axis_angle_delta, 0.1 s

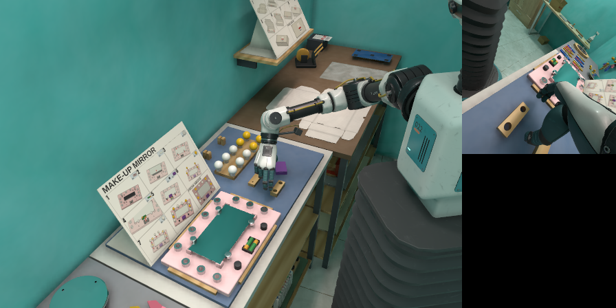R 317 -420 77, -2 0 -100, 36 93 -1, 73, tips 15 3 124, 24 91 125, 6 90 126, -10 41 66, -21 39 60. Base. Camera 574 659 1024, -8 -80 -60, -99 13 -3

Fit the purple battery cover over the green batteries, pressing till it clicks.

position: -2.6 -5.0 -0.6; rotation: 0.02 0.01 1.00 5.6; gripper: 7.3; thumb: 0.0 -0.1 0.0; index: 0.0 0.0 0.1; middle: 0.0 0.0 0.0; ring: 0.0 0.0 0.0; little: 0.0 0.0 0.0
base: 0.0 0.0 0.0
